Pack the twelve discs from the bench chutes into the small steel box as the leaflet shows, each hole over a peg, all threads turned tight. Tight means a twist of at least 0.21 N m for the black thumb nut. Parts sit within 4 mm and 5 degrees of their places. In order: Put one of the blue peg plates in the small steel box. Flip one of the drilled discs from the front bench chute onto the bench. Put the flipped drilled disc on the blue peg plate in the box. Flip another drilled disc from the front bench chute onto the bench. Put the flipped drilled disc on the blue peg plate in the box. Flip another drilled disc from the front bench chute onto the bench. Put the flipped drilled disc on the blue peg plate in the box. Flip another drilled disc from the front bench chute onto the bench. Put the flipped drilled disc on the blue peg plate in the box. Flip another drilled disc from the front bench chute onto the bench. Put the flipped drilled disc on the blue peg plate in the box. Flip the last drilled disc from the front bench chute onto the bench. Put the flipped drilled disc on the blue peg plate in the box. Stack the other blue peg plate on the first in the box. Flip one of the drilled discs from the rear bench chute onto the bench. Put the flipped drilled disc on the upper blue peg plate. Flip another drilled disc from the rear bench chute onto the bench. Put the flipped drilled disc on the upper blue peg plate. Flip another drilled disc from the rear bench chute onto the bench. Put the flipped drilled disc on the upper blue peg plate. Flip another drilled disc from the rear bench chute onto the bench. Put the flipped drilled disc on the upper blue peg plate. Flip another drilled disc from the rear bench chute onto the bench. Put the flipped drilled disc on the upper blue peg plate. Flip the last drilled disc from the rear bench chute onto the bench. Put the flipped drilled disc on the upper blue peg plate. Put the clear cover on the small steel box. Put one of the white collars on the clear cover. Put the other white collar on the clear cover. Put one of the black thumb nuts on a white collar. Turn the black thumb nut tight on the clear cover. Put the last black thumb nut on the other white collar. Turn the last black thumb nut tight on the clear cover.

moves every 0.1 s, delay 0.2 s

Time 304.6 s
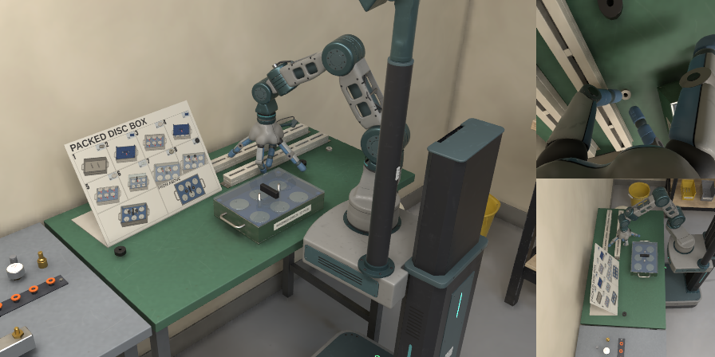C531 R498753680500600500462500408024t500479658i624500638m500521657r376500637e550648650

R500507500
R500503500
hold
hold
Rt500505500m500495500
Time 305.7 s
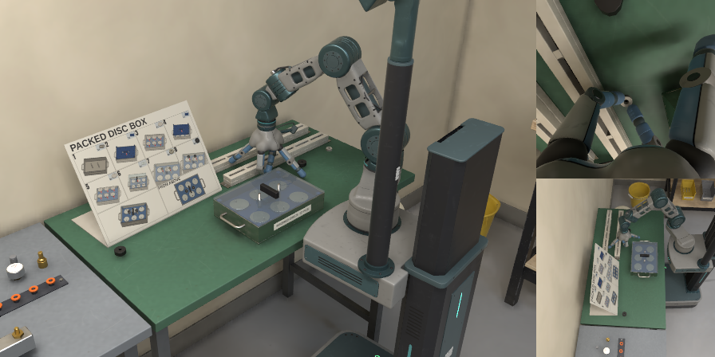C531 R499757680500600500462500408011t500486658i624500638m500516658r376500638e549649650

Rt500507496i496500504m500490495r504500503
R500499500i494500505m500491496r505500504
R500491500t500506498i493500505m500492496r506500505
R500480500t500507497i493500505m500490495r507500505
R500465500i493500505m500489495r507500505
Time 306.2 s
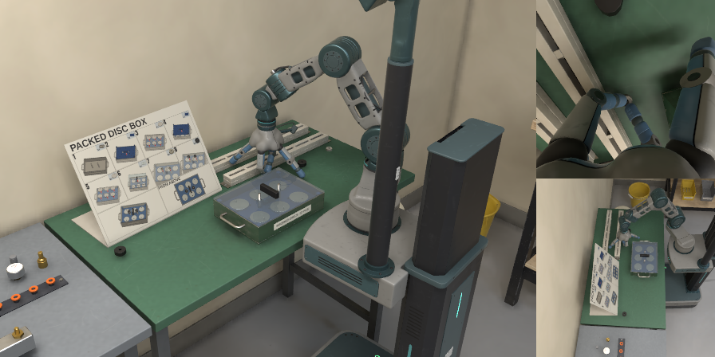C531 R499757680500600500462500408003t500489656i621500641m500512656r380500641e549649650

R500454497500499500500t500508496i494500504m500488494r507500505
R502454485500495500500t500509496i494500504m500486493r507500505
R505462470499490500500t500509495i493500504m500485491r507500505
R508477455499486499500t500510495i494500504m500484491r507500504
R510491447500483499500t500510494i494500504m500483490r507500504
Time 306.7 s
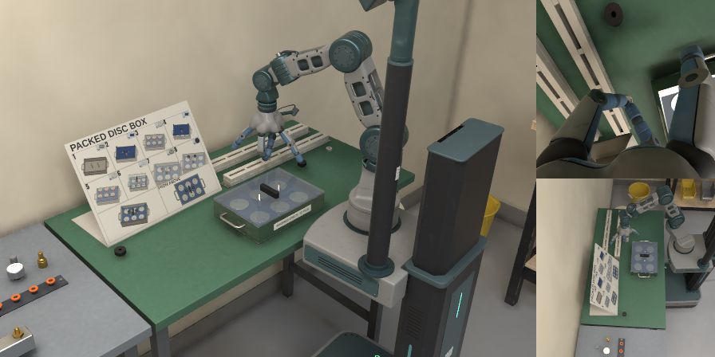C531 R499739678499600501464500407003t500490656i611500648m500512657r389500649e556643645

R510498444500482499500i495500503r506500503
R511500444499482499500i493500504r506500503
R511500445499482499500
R510501449499483500500
R507503461499487500500
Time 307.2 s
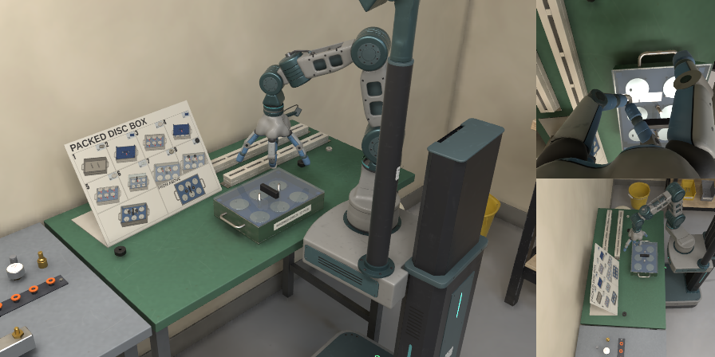C531 R504733651500600501493501400003t500490656i602500654m500512657r399500654e568638634

R505504475499492499500
R502504487499496499500
hold
hold
R500499501499500500500
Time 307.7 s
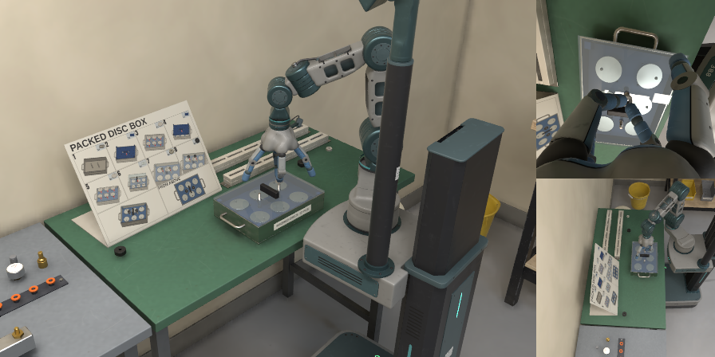C531 R507734633500600501513501401003t500490656i598500656m500512657r401500655e572637631

hold
R500500500
hold
hold
hold
hold
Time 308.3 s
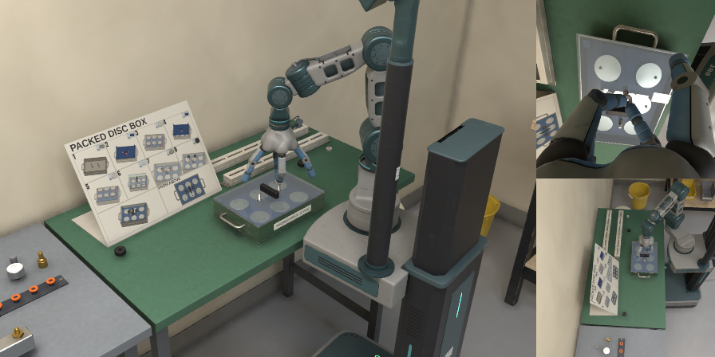C531 R507734633500600500513500401003t500490656i598500656m500512657r401500655e572637631

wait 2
R500503501
R500505501
R500506500
R500506500
R500506500
R500506500
R500506500
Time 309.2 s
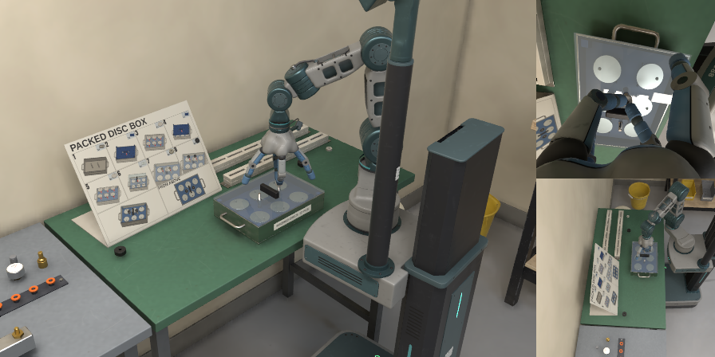C531 R507737633500600500513500401003t500490656i598500656m500512657r401500655e570637631

R500505500
R500505500
R500504500
hold
hold
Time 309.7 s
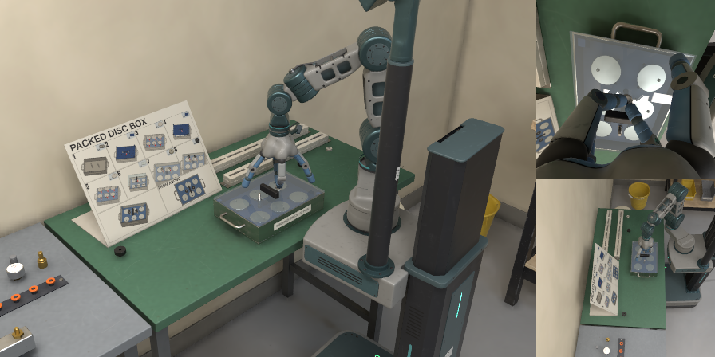C531 R507739633500600500513500401003t500490656i598500656m500512657r401500655e569637632

R500500500
hold
hold
hold
R500500500
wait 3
Rm500484491
Rt500504497i507500496m500490494r493500496
Rt500495500i515500491m500502499r485500491
Rt500489501i519500488m500509500r480500487
Rt500488502i518500488m500511501r482500487
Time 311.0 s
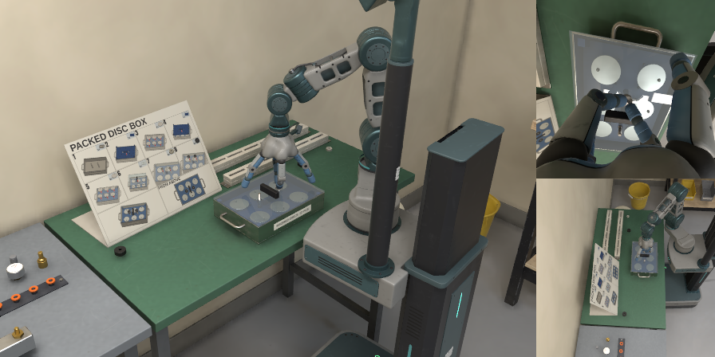C531 R507739633500600500513500401004t500489656i604500652m500512656r395500652e569637632

Rt500493501i512500490r487500490
Ri508500493m500503501
hold
Ri502500498
hold
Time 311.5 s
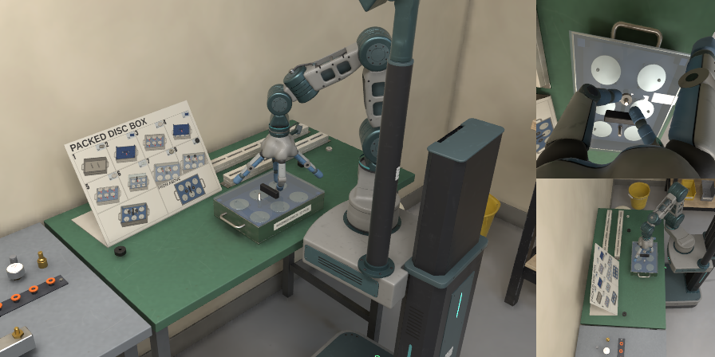C531 R507739633500600500513500401024t500478657i623500639m500522657r376500638e569637632

R500498500
R501490502500501500500
R504484508500504500500
R512487524500512500500
R520493539500521500500
R524497548500526500500
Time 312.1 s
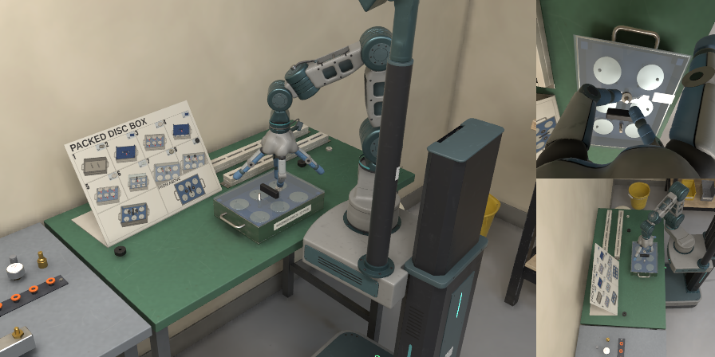C531 R508735636500600500509500400024t500478657i624500638m500521658r376500638e574637632

R526500551500527500500
R526501551501527500500
R526500551501527500500
R525499551501527500500
R525500551500528499500
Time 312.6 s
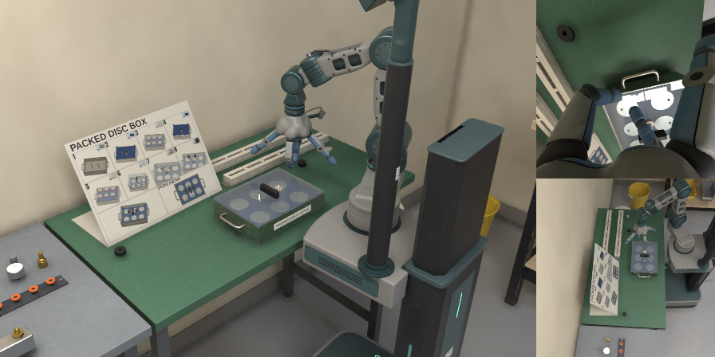C531 R520734659500600499467499406024t500478657i624500638m500521658r376500638e579637632

R525500551500528499500
R525500551501527500500
R525500551501527500500
R526500551501527500500
R525501551501527500500e500509525
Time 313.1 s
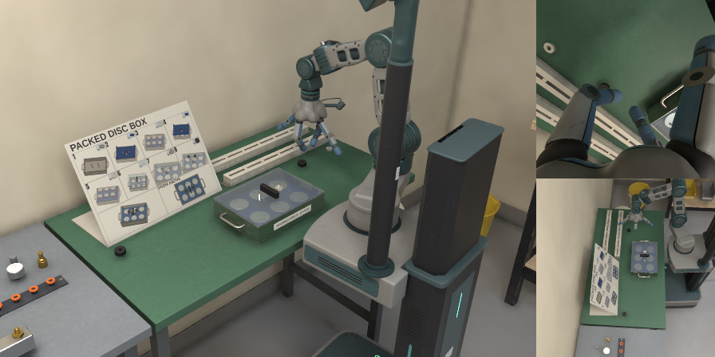C531 R533734686500600499425499434024t500478657i624500638m500521658r376500638e578638638

R525500551501527500500
R526501551501527500500
R524504549501526500500
R519512540501522499500
R515520530501516499500
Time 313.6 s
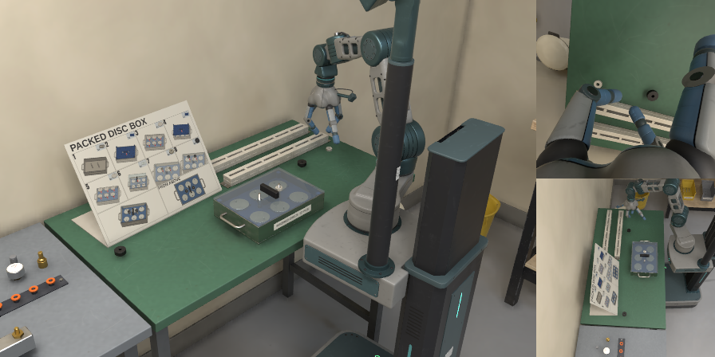C531 R549734715499600499402499483024t500478657i624500638m500521658r376500638e577645656

R508528518501509500500
R503531508501504500500
R500528502
R499522500501500500500
R499512499
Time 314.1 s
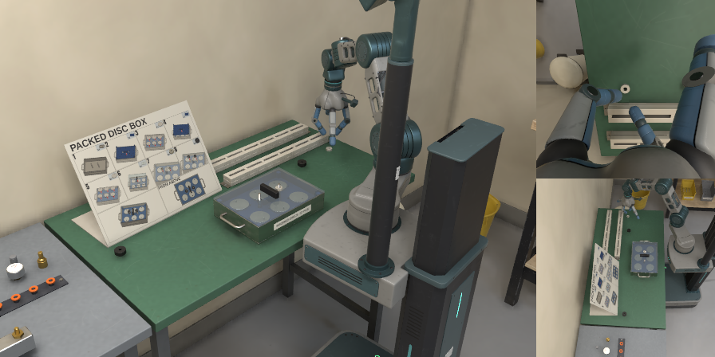C531 R554745727500600499400500504024t500478657i624500638m500521658r376500638e576650665

hold
hold
hold
hold
R500507500
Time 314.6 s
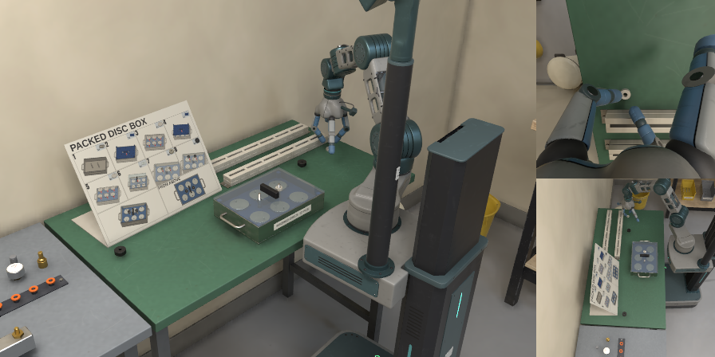C531 R554751727500600500400500504024t500478657i624500638m500521658r376500638e575651667

R500513500
R500515500
R500512500
R500507500
R500503500
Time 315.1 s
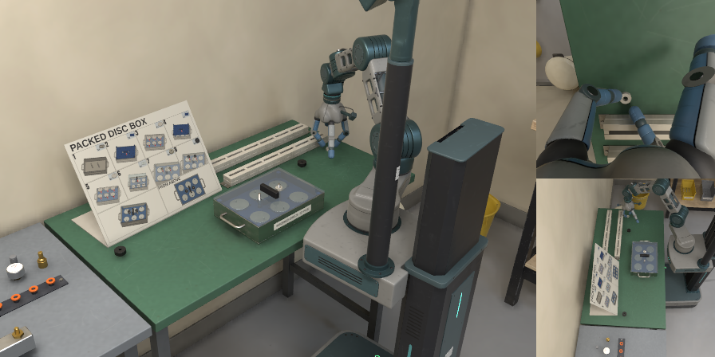C531 R554756727500600500400500504024t500478657i624500638m500521658r376500638e574653669

R500500500
hold
Rt500504500m500495500
hold
Rt500504500m500495500
Rt500504500m500495500
